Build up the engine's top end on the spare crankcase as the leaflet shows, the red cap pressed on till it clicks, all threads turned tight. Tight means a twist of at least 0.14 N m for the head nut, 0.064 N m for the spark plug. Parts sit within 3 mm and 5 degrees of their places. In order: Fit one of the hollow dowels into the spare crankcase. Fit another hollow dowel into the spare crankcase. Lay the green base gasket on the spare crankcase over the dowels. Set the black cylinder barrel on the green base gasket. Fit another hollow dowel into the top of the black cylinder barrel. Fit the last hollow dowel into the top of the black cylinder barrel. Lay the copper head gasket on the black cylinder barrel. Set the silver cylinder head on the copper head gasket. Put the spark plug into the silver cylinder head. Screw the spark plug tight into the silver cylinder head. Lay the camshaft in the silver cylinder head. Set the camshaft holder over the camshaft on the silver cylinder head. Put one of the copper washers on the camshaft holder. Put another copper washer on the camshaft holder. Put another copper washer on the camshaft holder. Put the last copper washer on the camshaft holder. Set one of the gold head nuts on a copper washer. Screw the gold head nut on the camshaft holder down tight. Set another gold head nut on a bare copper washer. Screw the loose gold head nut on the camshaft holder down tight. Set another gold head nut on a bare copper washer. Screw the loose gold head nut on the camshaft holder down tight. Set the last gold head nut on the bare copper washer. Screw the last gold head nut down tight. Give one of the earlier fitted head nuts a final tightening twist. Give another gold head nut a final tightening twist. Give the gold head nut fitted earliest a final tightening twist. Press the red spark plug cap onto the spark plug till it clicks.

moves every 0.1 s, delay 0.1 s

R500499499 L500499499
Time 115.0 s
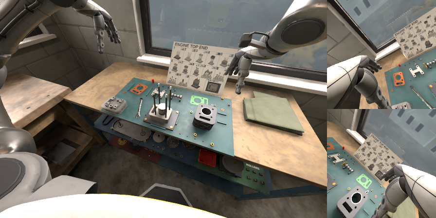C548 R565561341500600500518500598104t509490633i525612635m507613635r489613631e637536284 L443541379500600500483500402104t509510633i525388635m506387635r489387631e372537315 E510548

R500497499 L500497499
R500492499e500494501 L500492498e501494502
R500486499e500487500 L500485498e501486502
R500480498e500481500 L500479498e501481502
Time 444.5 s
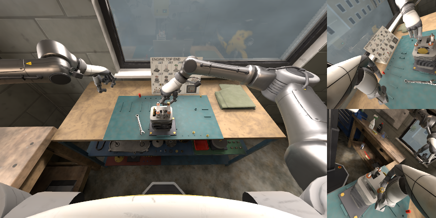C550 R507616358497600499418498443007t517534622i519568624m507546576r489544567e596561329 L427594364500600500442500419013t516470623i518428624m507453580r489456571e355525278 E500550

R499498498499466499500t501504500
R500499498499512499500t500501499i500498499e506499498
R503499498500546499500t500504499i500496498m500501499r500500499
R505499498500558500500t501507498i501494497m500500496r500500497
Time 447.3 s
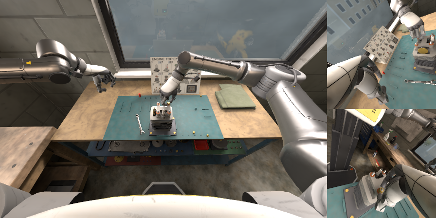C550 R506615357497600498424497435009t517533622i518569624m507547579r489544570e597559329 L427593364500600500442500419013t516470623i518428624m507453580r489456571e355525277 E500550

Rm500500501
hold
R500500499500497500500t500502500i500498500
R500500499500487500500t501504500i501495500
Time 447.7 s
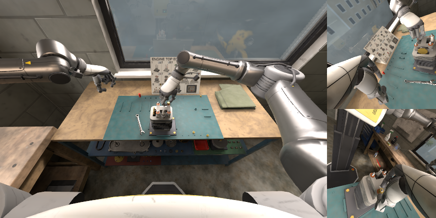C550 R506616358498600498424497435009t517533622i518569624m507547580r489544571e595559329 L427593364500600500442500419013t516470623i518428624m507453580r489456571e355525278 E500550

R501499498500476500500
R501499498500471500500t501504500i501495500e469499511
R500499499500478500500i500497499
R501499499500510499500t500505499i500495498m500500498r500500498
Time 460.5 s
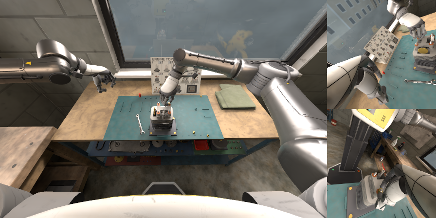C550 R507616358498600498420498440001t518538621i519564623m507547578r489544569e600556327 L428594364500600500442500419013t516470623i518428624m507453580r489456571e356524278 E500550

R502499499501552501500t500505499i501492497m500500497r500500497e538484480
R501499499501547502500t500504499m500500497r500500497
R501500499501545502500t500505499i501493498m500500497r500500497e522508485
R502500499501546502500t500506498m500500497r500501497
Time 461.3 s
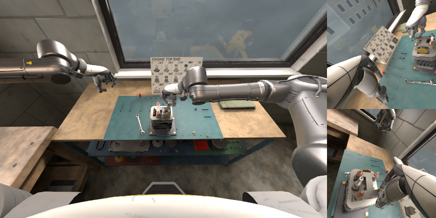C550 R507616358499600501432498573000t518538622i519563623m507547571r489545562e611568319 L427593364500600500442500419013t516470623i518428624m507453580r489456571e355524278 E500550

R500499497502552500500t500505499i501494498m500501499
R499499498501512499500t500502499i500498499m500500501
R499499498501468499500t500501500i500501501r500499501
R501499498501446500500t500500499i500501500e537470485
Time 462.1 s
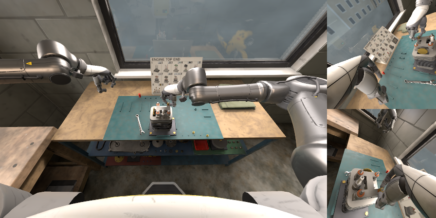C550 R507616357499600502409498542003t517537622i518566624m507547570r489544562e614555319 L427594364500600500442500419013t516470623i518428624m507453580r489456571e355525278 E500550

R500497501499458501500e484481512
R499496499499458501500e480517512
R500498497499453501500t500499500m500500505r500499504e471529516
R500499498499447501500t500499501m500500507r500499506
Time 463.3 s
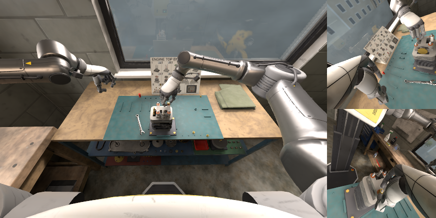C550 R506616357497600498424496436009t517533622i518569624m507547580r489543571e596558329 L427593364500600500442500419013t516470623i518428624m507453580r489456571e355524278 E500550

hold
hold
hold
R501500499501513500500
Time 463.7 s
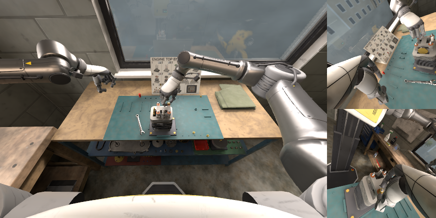C550 R507616358497600498424496436009t517533622i518569624m507547580r489543571e596558329 L427594364500600500442500419013t516470623i518428624m507453580r489456571e355524278 E500550

R501501499501525500500t500502500i500498500
R502500498500519500500t501505500i500494500e515496493
hold
Rt501505500i501494500
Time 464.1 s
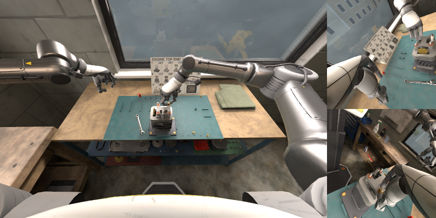C550 R506616358497600498411497455004t517536622i518565624m507547580r489543571e602557327 L427594364500600500442500419013t516470623i518428624m507453580r489456571e355524278 E500550

Rt501505500i500499499
Rt500501500i500498499
Rt501504498i501494497r500500499
Rt501508497i502489495m500500496r500500497
R500500499500502500500t501511496i503487494
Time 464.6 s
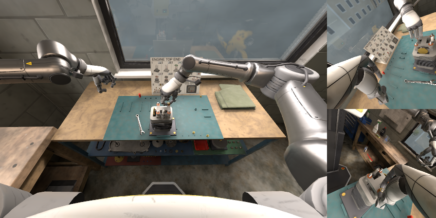C550 R506616358497600498411497455001t518538622i519564624m507547580r489543571e602557326 L427594364500600500442500419013t516470623i518428624m507453580r489456571e355524278 E500550

R501499499500511500500t501511496i502488494r500500497
R501499499500520500500t501511496m500500497r500500497
R502500499501524500500t501511496m500500497r500500497
R502500499501525500500t501511497i502489495m500500497r500500497
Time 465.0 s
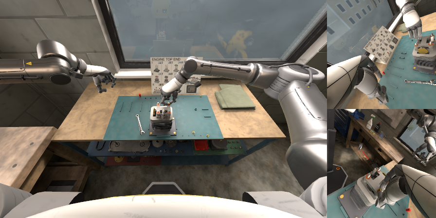C550 R506616358497600499404497474000t518539622i519563623m507547575r489543566e607555324 L427594364500600500442500419013t516470623i518428624m507453580r489456571e355524278 E500550

R502500499500525501500t501511496m500500497r500501497
R502500499500525501500t501511496m500500497r500501497
R502500499501525500500
R502500499501525500500t501511496m500500497r500501498
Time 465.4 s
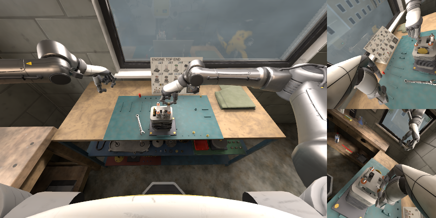C550 R507616358497600500401497510000t518539622i520562623m507548571r489544563e613554320 L427594364500600500442500419013t516470623i518428624m507453580r489456571e355524278 E500550

R502500498500525500500t501510497i501490495m500501497
R502501498500525500500t501510497i501490495r500501498
R502504501500526500500t501511497r500501499
R503505503500526500500t500509497r500501499
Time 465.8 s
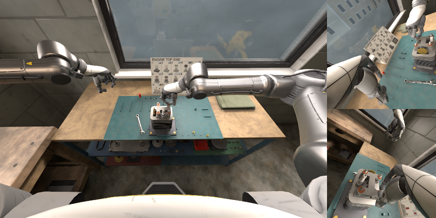C549 R506615358497600502411497545000t518540621i519560622m507548568r489545561e615561319 L427594364500600500442500419013t516470623i518428624m507453580r489456571e355525280 E500550

R504504503500526500500t500510497e495520500
R504504503501524500500t500510496i501492497e494517501
R505504503501515500500t501510496
R505503503500506499500t501508497i501495498
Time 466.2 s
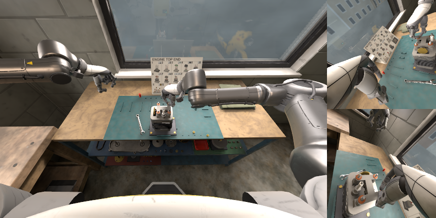C550 R506615358497600503431496572000t518539622i520558621m507548568r489546560e613567319 L428594365500600500442500419013t516470623i518428624m507453580r489456571e356524280 E500550

Rt500503499i500499499
Rt500501500i500501500
R506503503t500499500
Ri500502501
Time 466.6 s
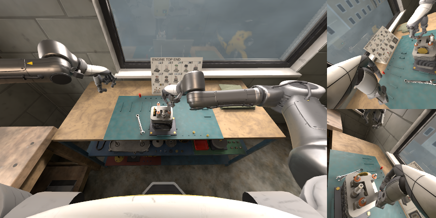C550 R506615358498600503432496574000t518538622i520559621m507548568r489546560e613567319 L428594365500600500442500419013t516470623i518428624m507453580r489456571e356524279 E500550

Rt500499500
Rt499497500i499504501
Rt499495500i498508501m500499504r500499503
Rt499494500i498510502m500499506r500498506
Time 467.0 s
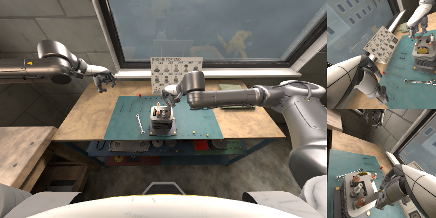C550 R506616357498600503432496574004t517535622i520561621m507548568r489546561e613567319 L428594364500600500442500419013t516470623i518428624m507453580r489456571e356524279 E500550

Rt500497500i497511503m500500506r500497507
Ri497512504m500500507r500498507
Ri499502501m499500506r500499505
Ri500498500m499499505
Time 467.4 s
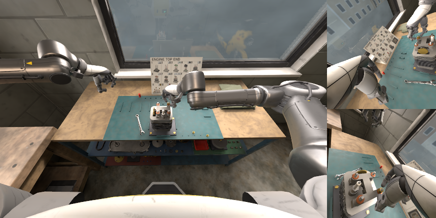C550 R507616358498600502433497574012t517532622i517573624m507547577r489543569e612567318 L427594364500600500442500419013t516470623i518428624m507453580r489456571e355524278 E500550

Rr500500502
R500499498i500497500
Rm500500501
hold
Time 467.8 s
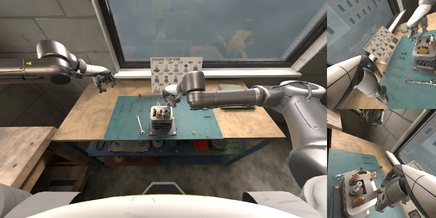C550 R507616358498600503433497574010t517532622i518570624m506547579r489543571e612567319 L427594364500600500442500419013t516470623i518428624m507453580r489456571e355524278 E500550

R501500499500491500500
R501500499500475500500
R501499499500463500500
R501499500500459501500
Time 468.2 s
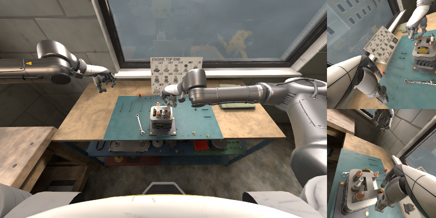C550 R507617358498600502413498549010t517532622i518569624m506547580r489543571e614561318 L427594364500600500442500419013t516470623i518428624m507453580r489456571e355524278 E500550

R501499501499459501500
R500498501499459501500e483477513
R499496500500468501500t500502501i500496500
R499497498499484501500t501504501i501495500
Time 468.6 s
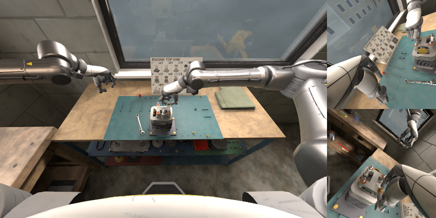C550 R506617358497600501400497496009t517532622i518569624m506547580r489543571e610552322 L427594364500600500442500419013t516470623i518428624m507453580r489456571e355525278 E500550

Ri501495500
Rt501505500i501494500
R501499499500500500500t501506500i500494500
Rt501506500i500494500
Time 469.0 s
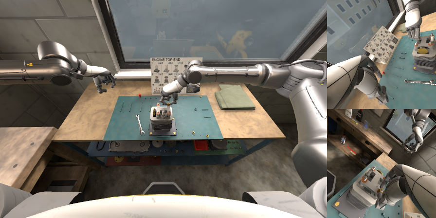C550 R506617358497600500400496492001t517537623i519563625m506547580r489543571e609552323 L427594364500600500442500419013t516470623i518428624m507453580r489456571e355525278 E500550

Rt500504498i500497498
Rt501510496i502491495m500500497r500501498
Rt502515494i503487492r500500497
Rt502516494i503486493m500500496r500500497
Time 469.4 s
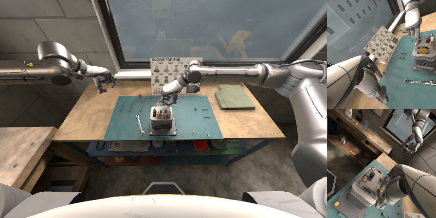C550 R506617358496600500400496492000t518539622i520560623m507547578r489544570e609552323 L427594364500600500442500419013t516470623i518428624m507453580r489456571e355525278 E500550

R502501498500506500500t502514495m500500497r500500497
R502500499501516500500t501512495i501489495m500500497r500500497
R502500498501523499500t501511496i500490496m500500497r500500497
R502500498500526500500t501512496i500489495m500500497r500500497
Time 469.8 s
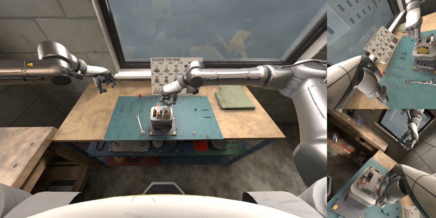C550 R506617358497600500401497512000t518538622i520561623m507547575r489543566e612551321 L427594364500600500442500419013t516470623i518428624m507453580r489456571e355525278 E500550

R502500498500526500500t501515495m500500497r500501497
R502501498500526500500t501514495m500500497r500501497
R502502498500527500500t502515494m500500497r500501497
R503502498500527500500t502516494m500500497r500501498
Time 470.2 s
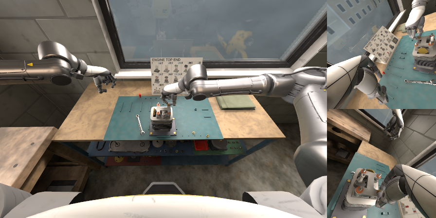C550 R506617358497600501412497548000t518538623i520558622m507548572r489544562e615558319 L427595364500600500442500419013t516470623i518428624m507453580r489456571e355525278 E500550

R503501498501527500500t502516494i502490495m500500497e497520500
R502501497501527500500t502515494m500500497r500502499
R501501497500527500500t502515494m500500497
R500501496499527500500t502516494
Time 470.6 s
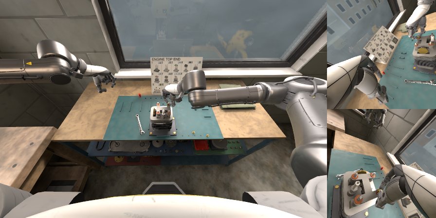C550 R507616359498600503437496577000t518539622i520559622m508549569r489546560e612565319 L427594364500600500442500419013t516470623i518428624m507453580r489456571e355524278 E500550

R499500494500526500500t502514495
R496500494500526499500t501513495
R495500494500526499500t501512495
R493499493500526499500t501511495i501492496e473511513
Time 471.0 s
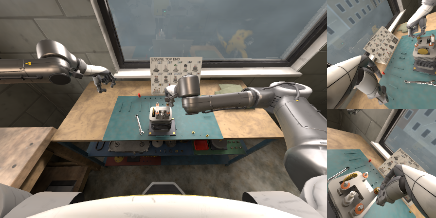C550 R508616359498600503471496596000t519545621i520555621m508549568r489547560e604571321 L427594364500600500442500419013t516470623i518428624m507453580r489456571e354524277 E500550

R491499492500520499500t500510496e475507512
Rt500508497
Rt500506498i501493498m499499500r500500501
Rt499497501i500501501m499498504r500498504
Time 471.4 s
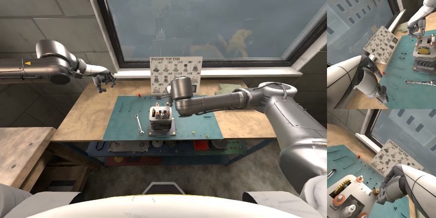C550 R508616358499600503489497599000t519547620i520556621m508549569r489547560e600572323 L427593363500600499442499419013t516470623i518428624m507453580r489456571e354524276 E500550

Rt498488502i499509503m499497506r500497507
Rt497485502i498511502m499498509r500499506
R490501493t497485502m500500507r500499506
Rm500501505r500499505
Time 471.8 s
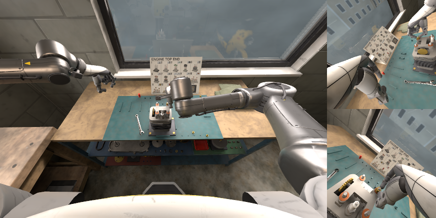C550 R507616358499600503488496599007t517534622i518568624m507546578r489544568e599573325 L427593364500600500442500419013t516470623i518428624m507453580r489456571e354524278 E500550

Rt500498500
hold
hold
hold
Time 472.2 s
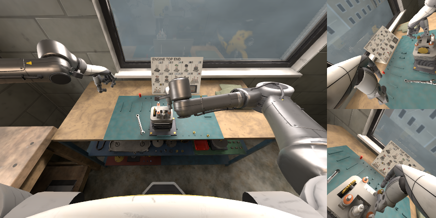C550 R507616358500600503488497599010t517532622i518569624m507547580r489543571e599573325 L428594364500600500442500419013t516470623i518428624m507453580r489456571e355524278 E500550

hold
hold
hold
hold
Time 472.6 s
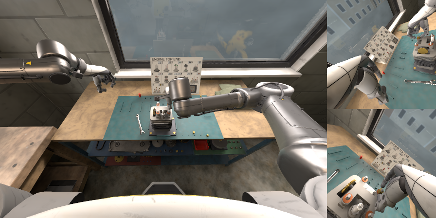C550 R507616358500600504488496599010t517532622i518569624m507547580r489543571e599573325 L427593364500600500442500419013t516470623i518428624m507453580r489456571e355524278 E500550

R502500499500485500500
R501500499500470500500
R502499499500463501500
R502499499500462501500e527480488
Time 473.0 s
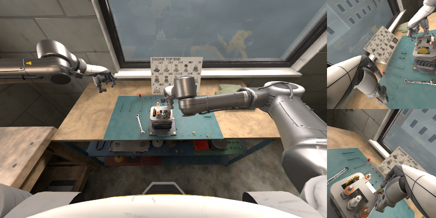C550 R506616358499600503455497589010t517532622i518569624m507547580r489543571e607569321 L427593364500600500442500419013t516470623i518428624m507453580r489456571e355524278 E500550

R501499499500462501500
R500499499499462501500
R500499499499462501500
R501499500500465502500t500501501i500498500
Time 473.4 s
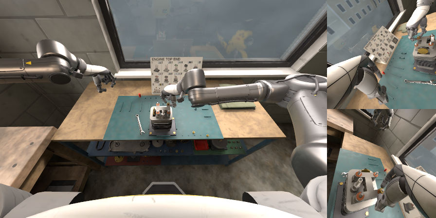C550 R506617357499600502414498552009t517532622i518569624m507547580r489543571e613558319 L427593364500600500442500419013t516470623i518428624m507453580r489456571e355524278 E500550

R502498500500479502500t501504501i501494500
R501498500500492501500
Rt501506500i501494500
Rt500500499i500494500
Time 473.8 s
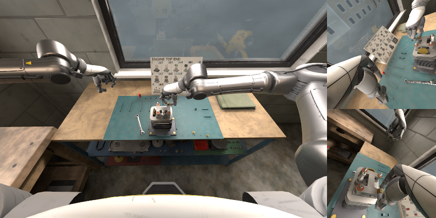C550 R506616358497600502406497534004t517535623i519564624m507547580r489543571e614553320 L427593364500600500442500419013t516470623i518428624m507453580r489456571e355524278 E500550

Rt501503499i500499499
Rt501506498i501497498m500500499r500500499
R501500498t501508498i501496497m500500497r500501497
R501500498500502500500t501508498i501495498r500500497
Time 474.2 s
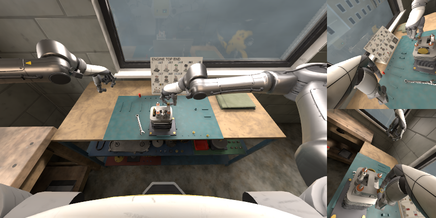C550 R506616358497600501406497535002t517536623i519562624m507547578r489544569e614553320 L427593364500600500442500419013t516470623i518428624m507453580r489456571e355524278 E500550

R501500498500510500500t501508498i501493497m500500497r500500497
R500500498500519500500t501509497m500500497r500500497
R500500498500524501500t501509497i501491496m500500497r500500497
R500500498500526501500t501510496m500500497r500500497e496520500
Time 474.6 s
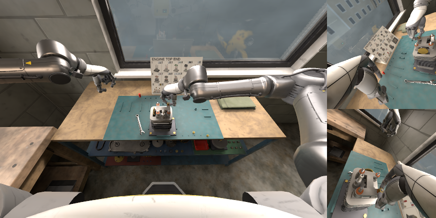C550 R506616358497600502417497555001t517537623i519562624m507547575r489544566e614559319 L427593364500600500442500419013t516470623i518428624m507453580r489456571e355524278 E500550

R500499498500526500500t501511496i502490495m500500497r500501497
R500499498501526500500t501512496i502489495m500500497r500501497
R500500497501525500500t501513495i502488494m500500497
R499500497500525500500t502513495m500500497r500501498
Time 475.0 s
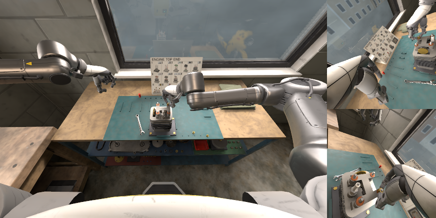C550 R507617358498600503443496582002t517537623i519562624m507548571r489544563e611566320 L427594364500600500442500419013t516470623i518428624m507453580r489456571e355524278 E500550

R499500497500525500500t501513495m500500497r500501498
R499500498500524499500
R498500498500515499500t501513495m500501498r500501499
Rt501510497i502492496m500501500
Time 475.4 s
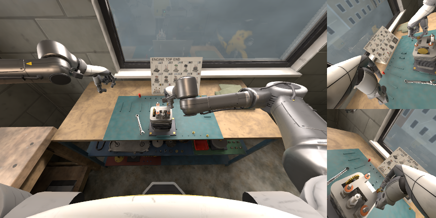C550 R507617358499600503470497595002t517537623i519562624m507548568r489546561e604571323 L427594364500600500442500419013t516470623i518428624m507453580r489456571e355524278 E500550

R499499498501501500500t500504499i500497499m500500501r500500501
Rt500499500i500501500r500499501
R499500499500500500500i500501500m500499501
R499500499t500498500i500503500m500499501r500499501
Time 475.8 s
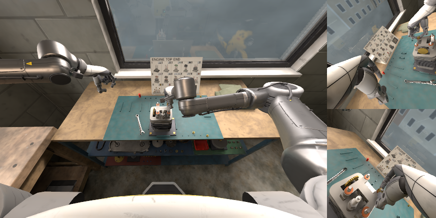C550 R506617358499600503471497596003t517536623i519563624m507548569r489545562e604571323 L427594364500600500442500419013t516470623i518428624m507453580r489456571e355524278 E500550

Rt500498500i500503500m500499501
Rt499495500i499505500m500500502r500500501
Rt499494500i499505500m500500505r500499504
Rt499494500m500500507r500499506
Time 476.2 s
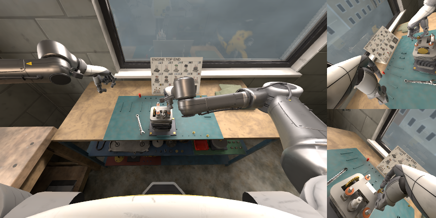C550 R506617358499600503471497596008t517532622i518568624m507547572r489545563e604571323 L427594364500600500442500419013t516470623i518428624m507453580r489456571e355524278 E500550

Rt500497500m500500507r500499506
Rt500499500m500500505r500500505
Rt500501500
Rt500502500m500500502r500500502
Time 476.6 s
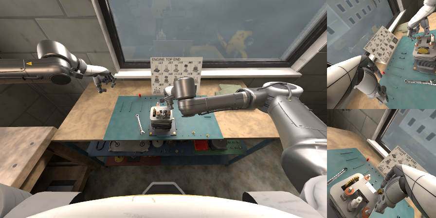C550 R506617358499600503471497596012t516530622i518569624m507547579r489544570e604571323 L427594364500600500442500419013t516470623i518428624m507453580r489456571e355524278 E500550

hold
Rt500502500
R501498499
R501492499e501492502
R501485499
